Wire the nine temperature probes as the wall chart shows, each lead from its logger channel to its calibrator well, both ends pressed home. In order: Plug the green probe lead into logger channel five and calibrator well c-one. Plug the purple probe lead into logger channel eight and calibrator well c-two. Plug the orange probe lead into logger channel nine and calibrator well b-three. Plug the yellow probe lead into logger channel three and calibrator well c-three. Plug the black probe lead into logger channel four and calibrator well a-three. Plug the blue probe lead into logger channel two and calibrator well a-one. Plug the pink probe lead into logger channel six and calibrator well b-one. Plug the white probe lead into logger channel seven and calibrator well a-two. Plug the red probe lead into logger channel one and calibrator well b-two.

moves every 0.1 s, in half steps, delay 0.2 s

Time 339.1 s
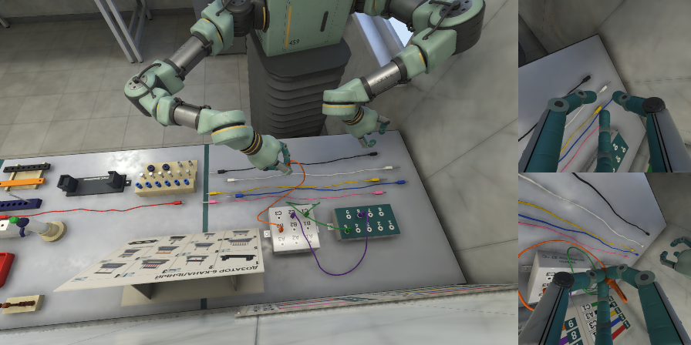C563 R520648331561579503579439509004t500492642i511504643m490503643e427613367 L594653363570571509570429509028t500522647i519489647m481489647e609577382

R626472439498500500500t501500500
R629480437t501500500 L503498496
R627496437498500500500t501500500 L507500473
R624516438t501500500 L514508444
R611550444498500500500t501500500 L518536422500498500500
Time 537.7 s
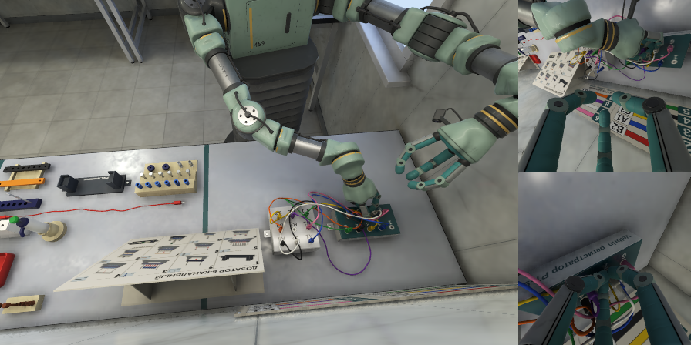C563 R588679307550578464564438454000t500500645i511507646m492502646e494627356 L584614307445579473571561535027t500521646i519489647m481489646e609588390

Rt500506496i487492492m513495493
Rt500507496i486491492m514494493
Rt500508496i484491491m515494492
R498504502t500508495i483490490m516493491
R495496503
R497494504t500501498i489493493m510496494
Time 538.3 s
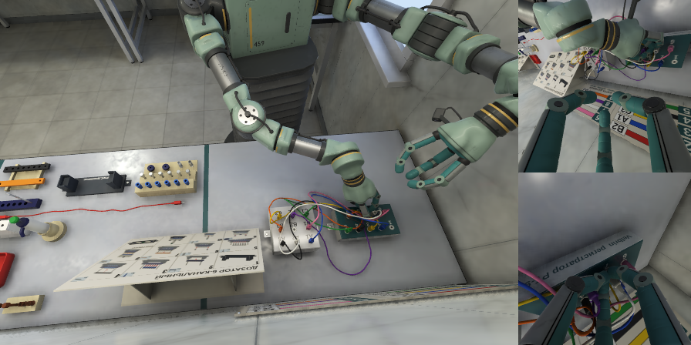C563 R588680307550578463564438454000t500501645i511507647m492503646e494627357 L584614307445579472571561535027t500521646i519489647m481489646e609588390

Rt500488501i499499498m498503499
Rt500479502i507504500m490508501
R495496503t500480502i508505500m489510501
Rt500484503i509506501m489509502
Rt500485503i504503500m491507501
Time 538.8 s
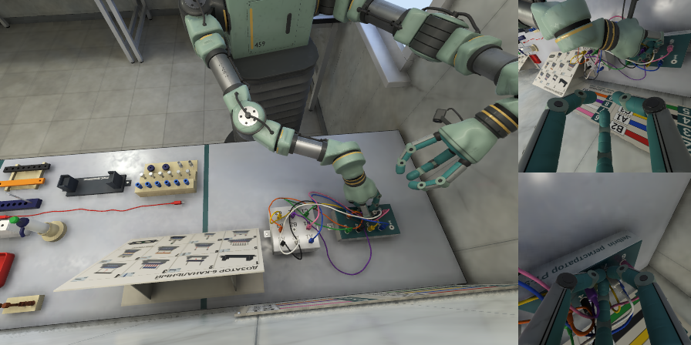C563 R588679307550579464564439454009t500491644i513507646m488506645e494627356 L585614307445579473571561535027t500521646i519489647m481489646e610588391

Rt500486504i501501500
R496500501t500485505m496503501
R500488498t500484506m498501501
R505476495t500483506m499500501
R505478495t500484505m500499500
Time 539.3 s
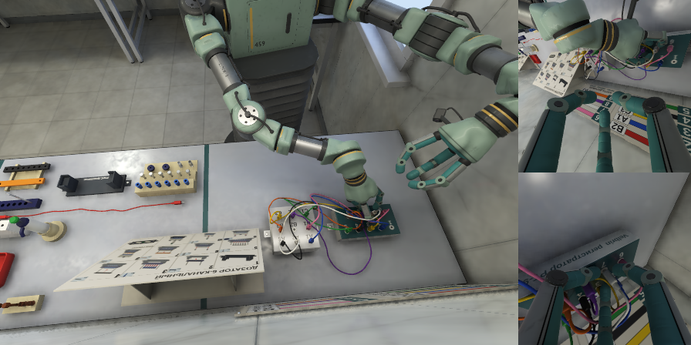C563 R589678307550579464564438454026t500484644i519511646m478514647e494626356 L585614307445579473571561535027t500521646i519489647m481489646e610588391

Rm501498500
Rt500493502m502499500
Rt500495502m502499500
Rt500509500i497498501m505497500
Rt500508499m506497500
Rt500510498i496498500m506497499
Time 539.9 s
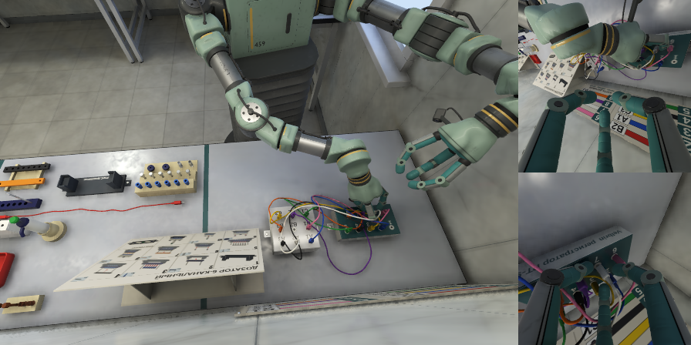C563 R590675306550579464564439454033t500472648i519511646m479512647e496624357 L585614307445579473571561535027t500521646i519489647m481489646e610588391

Rt500508498i495497499m506497499
Rt500508497i492495496m509495496
Rt500514493i483490490m519490489
Rt500520489i474485482m528485481
Rt500515493i480489487m522488486
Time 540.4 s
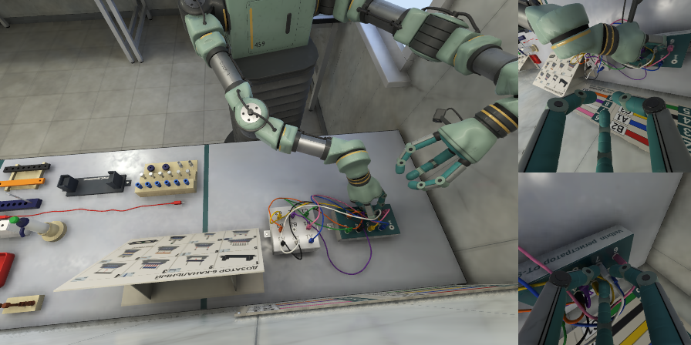C563 R590675306550579464564439454018t500484646i515508647m484509647e496624357 L585614307445579473571561535027t500521646i519489647m481489646e610588391

Rt500508496i484493490m518491489
Rt500499500i493499496m508497495
Rt500490503i503505501m498503500
Rt500487504i507507503m494506502
Rt500486504i508508503m493506502
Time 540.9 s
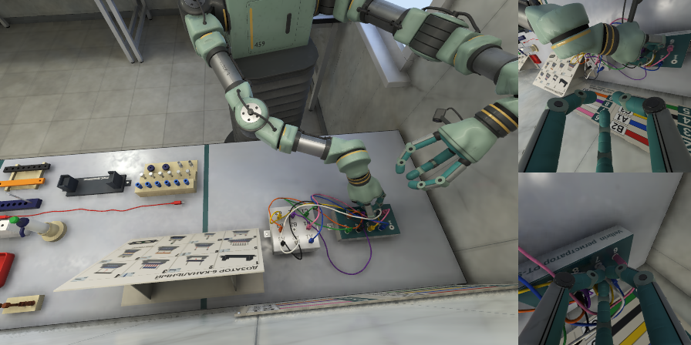C563 R590675306549579464564439454005t500492643i511503644m488505645e496624357 L585614307445579473571561535027t500521646i519489647m481489646e610588391

Rt500493502i506506502m494506502
Ri503502500m495504501
Rt500501500i500501500
R495492503i499499500
R493484503
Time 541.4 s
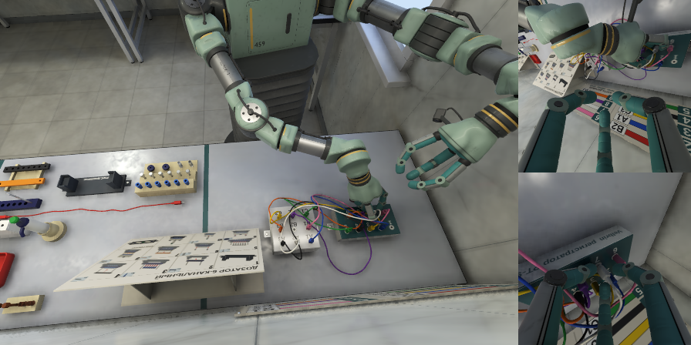C563 R590675306550579464564439454027t500478647i519511647m482511647e496624357 L585614307445579473571561535027t500521646i519489647m481489646e610588391

R493478505t500506500i496497500m504497500
R491476505i495497500
R491480505t500505500m505497500
Rt500504500i495497500m505497500
Rt500501500i499499500m503498500
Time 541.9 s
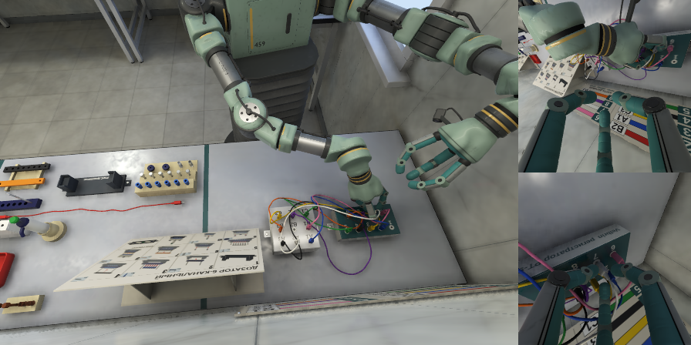C563 R589673306550579464564439454021t500483647i516509647m482510647e495623356 L585614307445579473571561535027t500521646i519489647m481489646e610588391

Rt500507497i492495496m508495496
Rt500504500i497498500m503498500
Rt500504500i496498500m504498500
Rt500502501
Rt500504500i496498500m504498500
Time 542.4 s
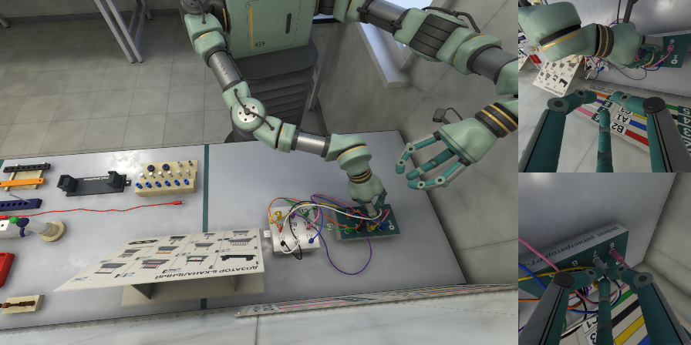C563 R589671306550579464564439454005t500490645i509505645m490506645e494622355 L585614307445579473571561535027t500521646i519489647m481489646e610588391

Rt500505500i496498500m504498500
R497498504i496498500m504497500
R495502503t500505500i499500500m505497500
R495512505t500506499m501499499
R493520505i497498498m504498498
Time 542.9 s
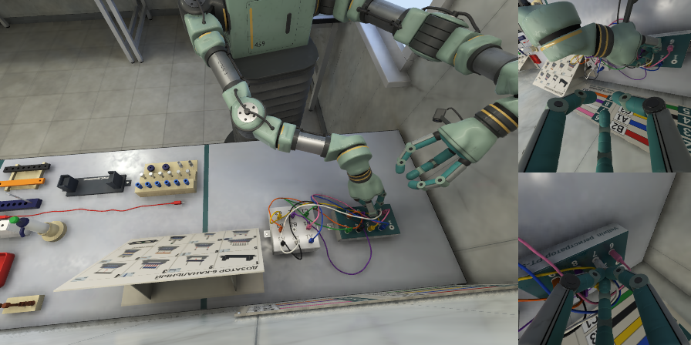C563 R589671306550579464564439454001t500493647i508505648m492505648e494622355 L585614307445579473571561535027t500521646i519489647m481489646e610588391

R493526505t500507496i489492494m511493494
R495522503
R495526503
R496530501
R496536501
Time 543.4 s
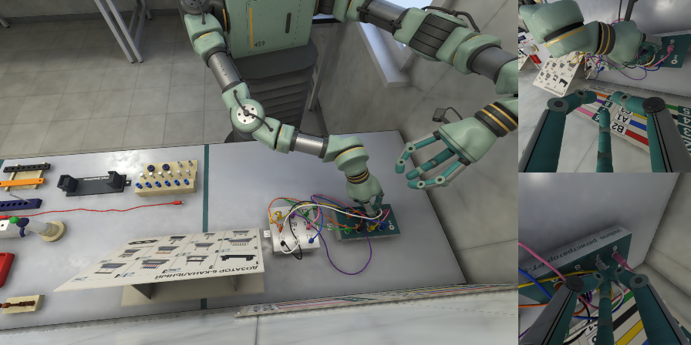C563 R588674307550578464564438454000t500498646i508506648m493506648e494624355 L584614307445579472571561535027t500521646i519489647m481489646e610588391

R498544502
R498550502
R498552502i489491494
hold
hold
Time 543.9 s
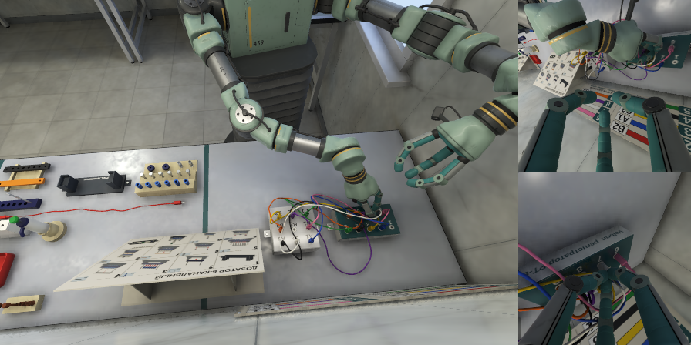C563 R588675307552577462562436455000t500498646i508508648m492508649e493626356 L584613308445579472571561535027t500521646i519489647m481489646e609588390

Rm512489493
hold
hold
R498518502503500505500t500500499i491491495m510490494
R495490503500500500500t500492501i499495497m502495497
R493474503t500482502i507500498m493500498
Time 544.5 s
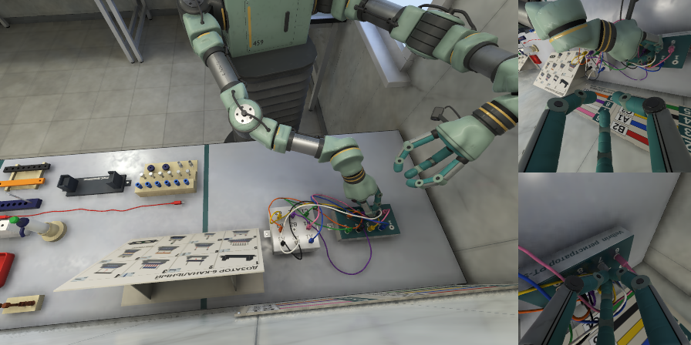C563 R588675307552576462562435455001t500499645i508510648m491510649e493627356 L584614308446579472571561535027t500521646i519489647m481489646e608588390

R491462507t500481502i511503499m490503499e486476485
R480442509t500486501i512505500m489505500
R468428511500502500500i507503500m493503500
R447414501500510500500i503501500m497501500
R429412488502518500500
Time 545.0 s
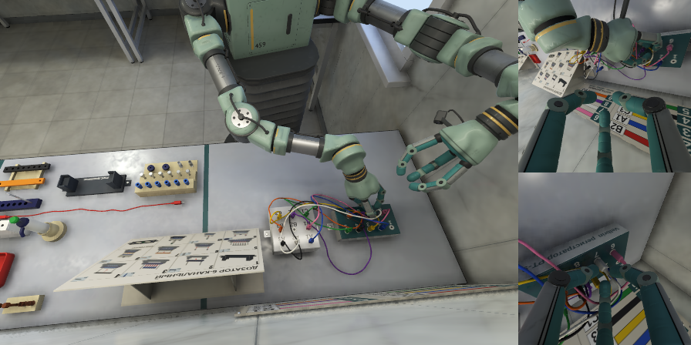C563 R587670307553576462562435455022t500480647i516510646m484510647e489624353 L585615306445579473571561536027t500521646i519489647m481489646e610588391

R404418469502528502500
R386432456504532503500
R371448445504536503500
R364462440504538503500
R363474436502538502500
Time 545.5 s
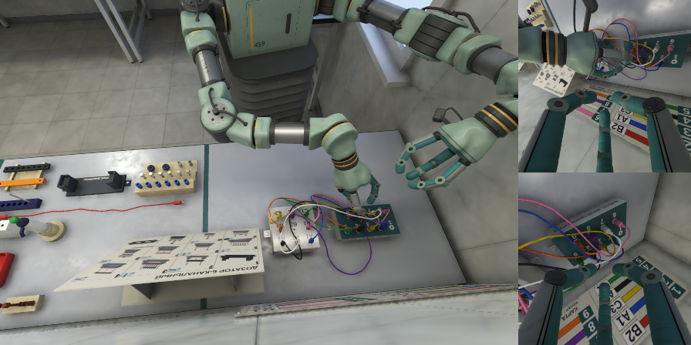C563 R570653303546577455555436446028t500478647i519511646m481511647e475614346 L585614307445579473571561535027t500521646i519489647m481489646e610588391

R363486436502538502500
R374506440502534502500
R388524446504528503500e441506500
R417546461502518500500
R446556474
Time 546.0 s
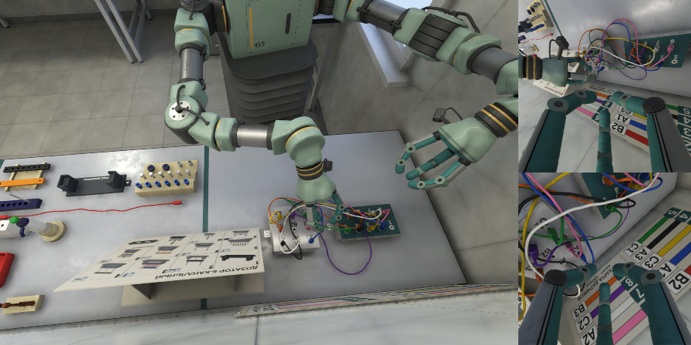C563 R540648288530578446538438432028t500478647i519511646m481511647e456611343 L584614307445579473571561535027t500521646i519489647m481489646e610588391

R473554491
R488540498
R496522501500500502500
hold
hold
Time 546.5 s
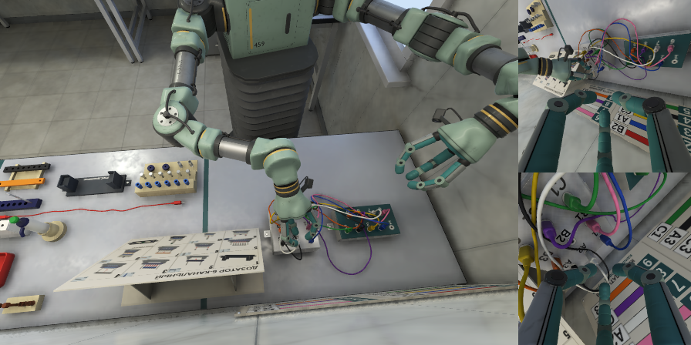C563 R528659282526579444533439428028t500478647i519511646m481511647e448616344 L584614307445579473571561535027t500521646i519489647m481489646e610588391

hold
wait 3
R502496502
hold
hold
hold
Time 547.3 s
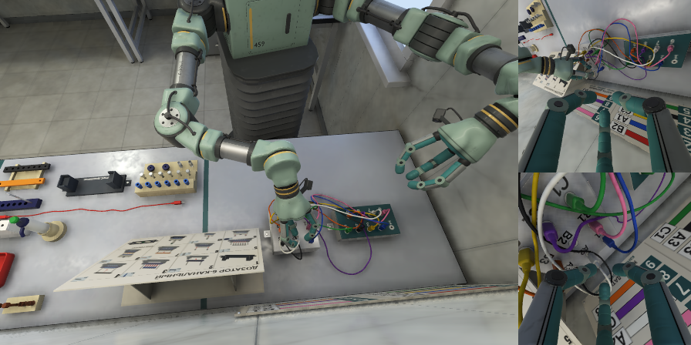C563 R528660282525579444533439428028t500478647i519511646m481511647e449617344 L584614307445579473571561535027t500521646i519489647m481489646e610588391

R497510504t500501500m501500500
R497522504t500506498i494497498m506496497
R497532506t500502500i498499500m502499500
R497530504t500506498i493496497m508495497
R497530504t500498501i501500501m498501501
R497530504m498501501
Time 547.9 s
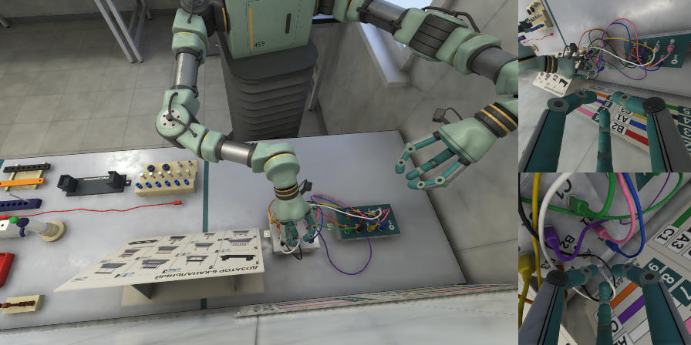C563 R528663282525579444533439428022t500481646i517510646m483510646e449619345 L584614307445579473571561535027t500521646i519489647m481489646e610588391

R497526504
R499522504i502501501
R499514504
hold
hold
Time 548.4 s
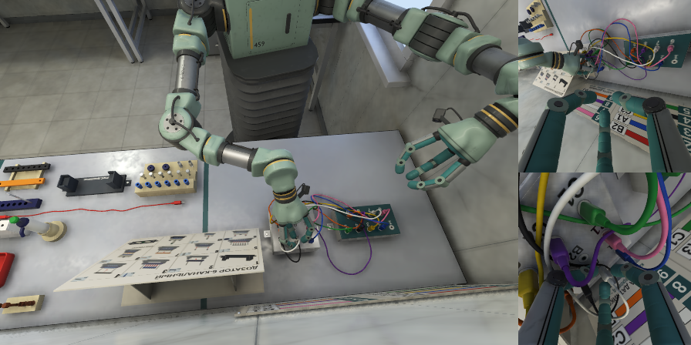C563 R528670283525579444533439428022t500482646i517509646m483510647e449623346 L584614307445579473571561535027t500521646i519489647m481489646e610588391

Rt500495502
Rt500502502i495498500m504497500
hold
Rt500502501i495497500m504497500
Rt500504501i495497500m505497500
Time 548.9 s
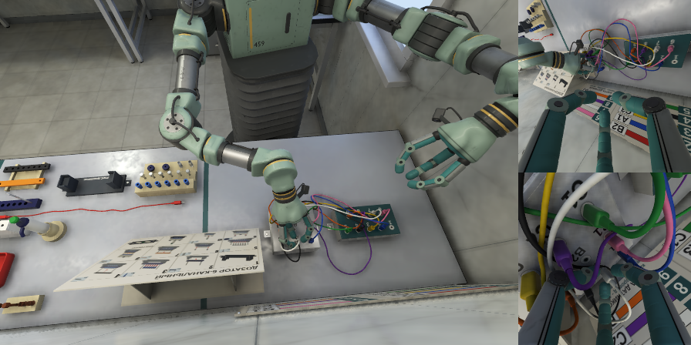C563 R528671283525579444533439428019t500485646i516509647m484510647e449623346 L584614307445579473571561535027t500521646i519489647m481489646e609588390

Ri495497500m505497500
Rt500499500i498499499m502499499
Rt500509495i486492492m514492492
Rt500518489i476486483m524486483
Rt500523487i469483477m530483477
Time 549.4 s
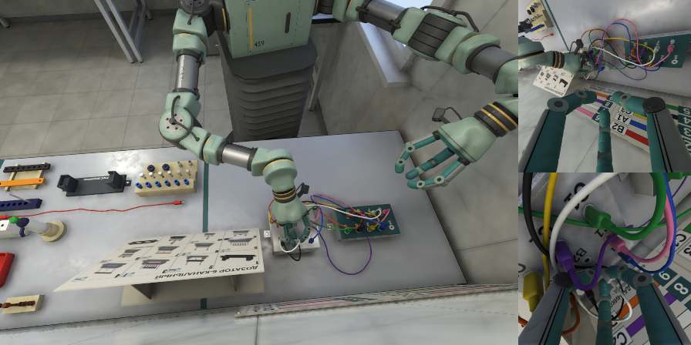C563 R528671283525579445533439428012t500487646i512507647m487508647e449623346 L584614307445579473571561535027t500521646i519489647m481489646e609588390

Rt500517490
Ri471486478
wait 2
R498496500
R498492500
R498488500
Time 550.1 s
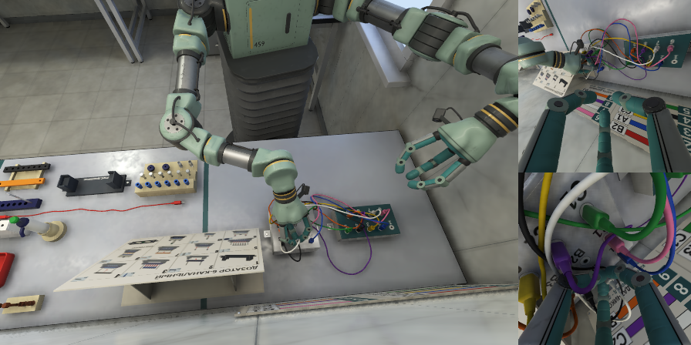C563 R528671283525579444533439428002t500495643i510503646m489504646e449623346 L584614307445579473571561535027t500521646i519489647m481489646e610588391

R498486502
hold
hold
hold
R500486502
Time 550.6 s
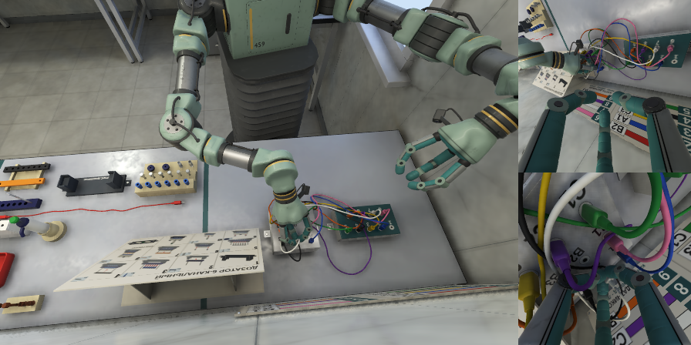C563 R528671283525579445533439428002t500494644i510502646m489503646e449623346 L584614307445579473571561535027t500521646i519489647m481489646e610588391

R500484502
hold
hold
R497486504
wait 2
R498486502498488498500
R496486501498476498500
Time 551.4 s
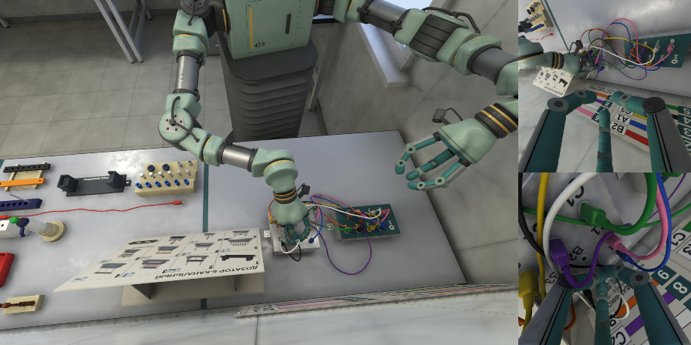C563 R528670283525579445533439428002t500494644i511500646m489501645e449623346 L584614307445579473571561535027t500521646i519489647m481489646e610588391

R494488501498466500500
R494488501498466500500
R496488501498476500500
hold
hold
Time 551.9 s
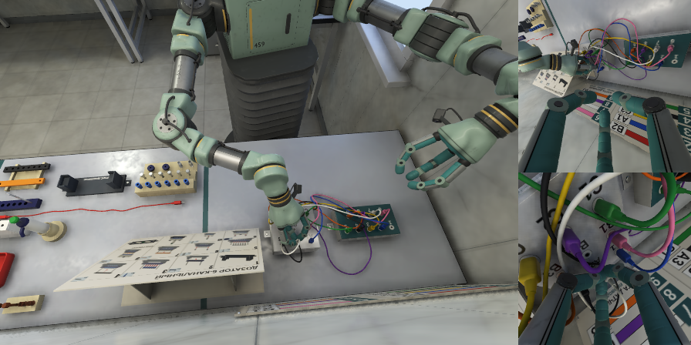C563 R528670282535579450546439436002t500494644i511500646m489501645e445623346 L584614307445579473571561535027t500521646i519489647m481489646e610588391

hold
R499496504
R499500504
R497502504500498500500
hold
hold
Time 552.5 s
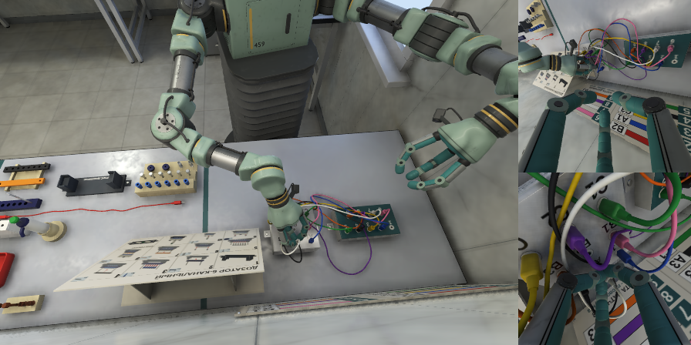C563 R528670282537579451548439437002t500495643i511500646m489501645e444623346 L584614307445579473571561535027t500521646i519489647m481489646e610588391

hold
hold
R501502504500514500500
R503502505500528500500
R503502505500540500500
R503502505500540500500e539498497
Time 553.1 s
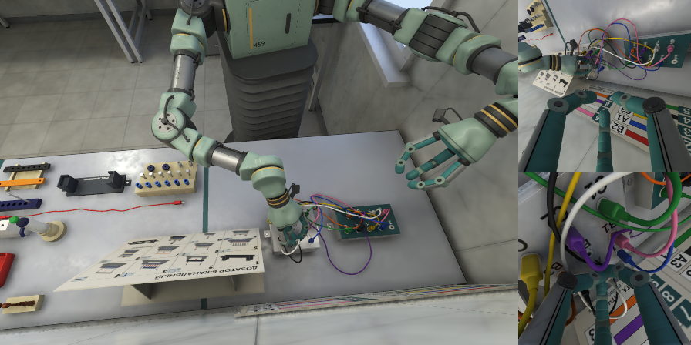C563 R528670282535579450545439435002t500495643i511500646m489501645e444623346 L584614307445579473571561535027t500521646i519489647m481489646e610588391

R503502505500528500500
hold
hold
R498502502500502500500
hold
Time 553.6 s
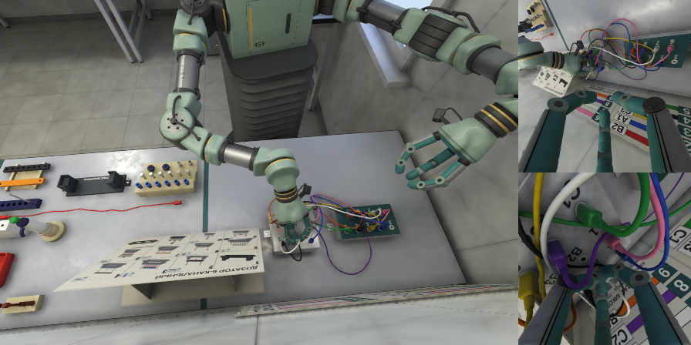C563 R528670283524579444531439427002t500495643i511500646m489501645e450622345 L584614307445579473571561535027t500521646i519489647m481489646e610588391

hold
R500500502i472488479m528488480
R497498504t500509494i479492486m521492487
Rt500496500i494500496m506500496
R497498504t500491503i502505501m498505501
R497496504t500484503i509509501m491509501
R499492504t500488504i506508501m494508502
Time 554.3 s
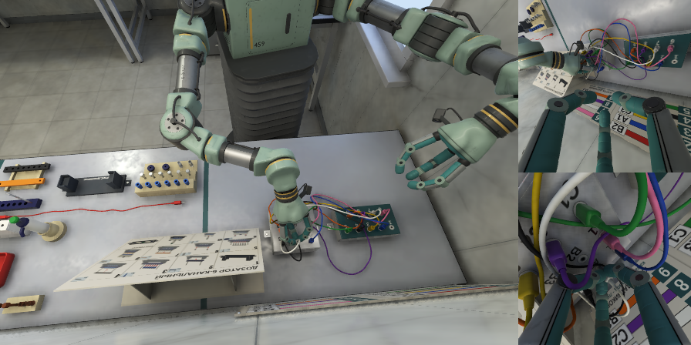C563 R528670283523579443530439427003t500494643i511500646m489501646e450622345 L584614307445579473571561535027t500521646i519489647m481489646e610588391

R499492504502500500500t500488501i509512500m490511500
R500490502504502501500t500497500i503505500m494508500
R498490500511504504500t500494500i505505500m489510500
R497488495517508505500t500497500i503501500
R493486491525512508500t500494500i505503500m489507500
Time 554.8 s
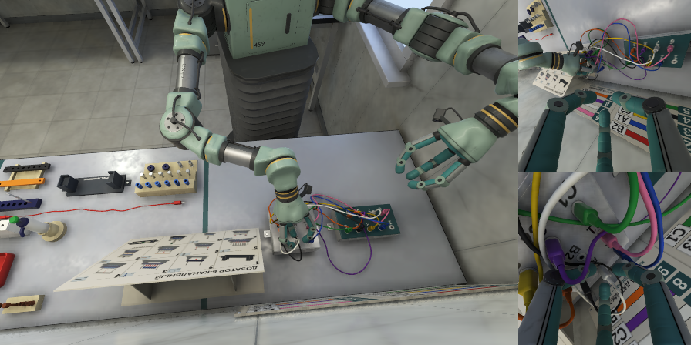C563 R528669283523580444530439426031t500477647i520512646m480512646e450621345 L584614307445579473571561535027t500521646i519489647m481489646e610588391

R492486486529514509500i504502500m492504500
R493486483531514509500t500494500i506503500m491504499
R493490483529514509500t500495500i505503500
R493494485525512508500t500494500i506503500m492503499
R494498489521510508500t500495500i505503500m493503500
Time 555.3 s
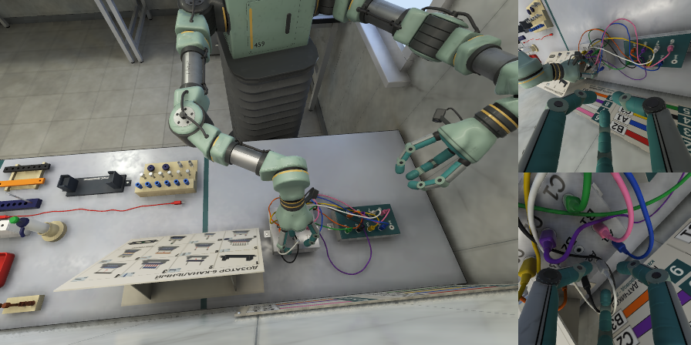C563 R527667280514590458526456414048t500470647i526515647m469520646e459615344 L584614307445579473571561535027t500521646i519489647m481489646e610588391

R493500495515506505500t500495500m493503501
R494502499
R492506501502502500500i501501500
R494510501500502500500
R494512501m497502501
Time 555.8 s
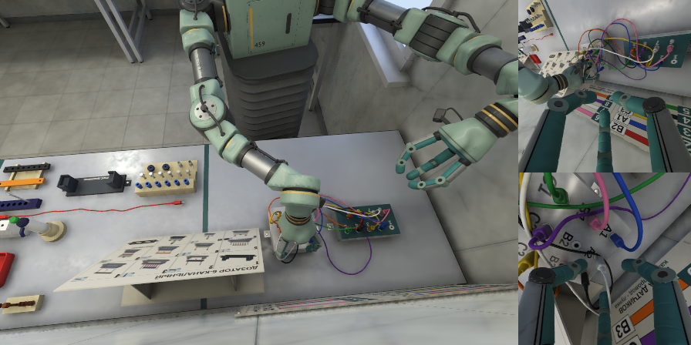C563 R527667278507596472522471407061t500463647i532518647m465520646e472611345 L585614307445579473571561535027t500521646i519489647m481489646e610588391

R496512501
R500506502m498501501
R504502503m499501501
R508498503
R509498506m500501500
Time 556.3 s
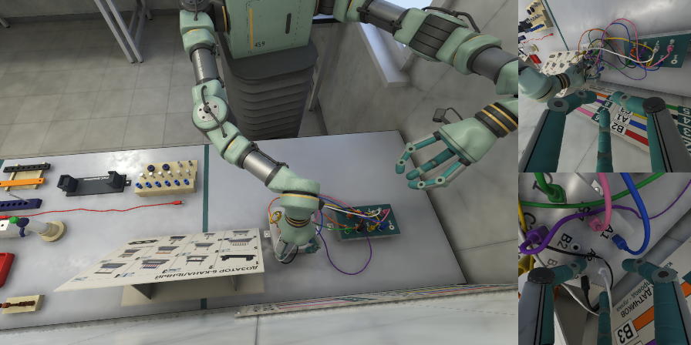C563 R526670278507596472521471407062t500462647i532519647m464520647e473612346 L585614307445579473571561535027t500521646i519489647m481489646e610588391

R511498506m501500500
R511498506
R511496506m501499500
R509496508m501499500
Rm502499500
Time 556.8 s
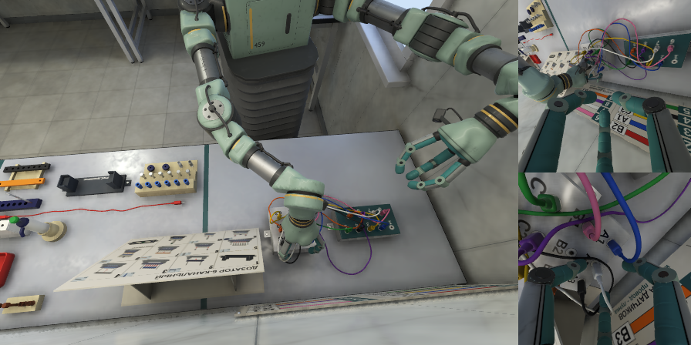C563 R529670278506596472521471407061t500462647i532519647m465521647e476612346 L584614307445579473571561535027t500521646i519489647m481489646e610588391

hold
hold
hold
hold
hold
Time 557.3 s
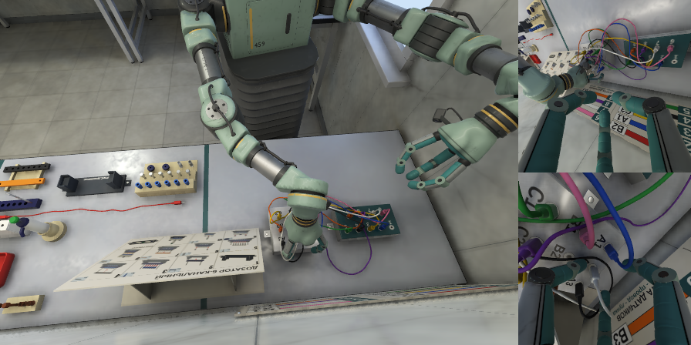C563 R531670278507596472521471407060t500462647i532519647m467520647e478612347 L584614307445579473571561535027t500521646i519489647m481489646e610588391

R495496507
hold
hold
hold
hold
hold
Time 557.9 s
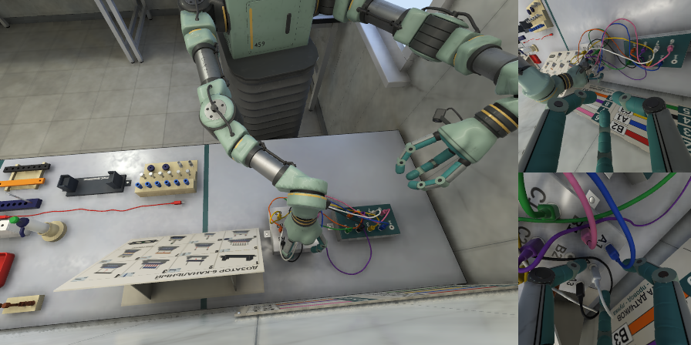C563 R530670278507596472521471407060t500462647i532519647m467520647e477612346 L585614307445579473571561535027t500521646i519489647m481489646e610588391

R497492506t500501500m501499500
R497490506t500510498i488493497m513492496
R497486506t500519494i477487491m524486490
R495486507t500526490i469482485m531482484
R494484509496498499500t500521491i475486487m524486487
R492482511487494496500t500516494i487492494m513492495
R492482511481492495500t500490505i519511510m480511511
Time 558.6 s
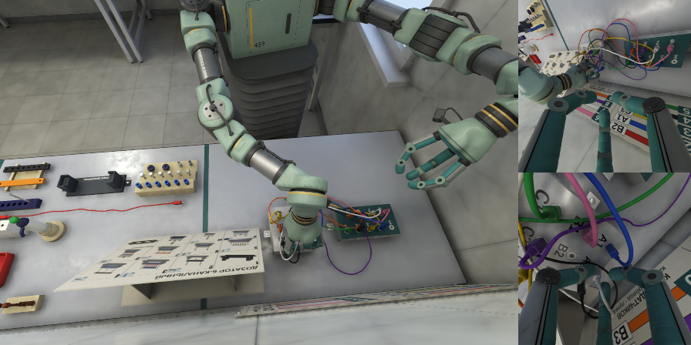C563 R530668279507596472521471407012t500478642i509505637m492505636e477612346 L585614307445579473571561535027t500521646i519489647m481489646e610588391

R492486509t500486506i521513511m476513511
Rt500484506i522513510m473514510
Rt500495501i510506504m490505503
Rt500501500i503502501m499500500
Rt500504498m504498499
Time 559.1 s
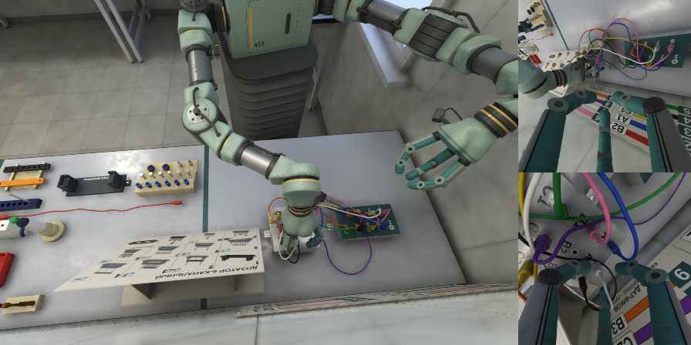C563 R529666280510593464524463410047t500467648i525514646m471517648e467613345 L584614307445579473571561535027t500521646i519489647m481489646e610588391

Rt500502499
hold
R495496505496500499500
R489498506488502498500
R482500509480504497500t500499500i501501500
R478502510477506494500
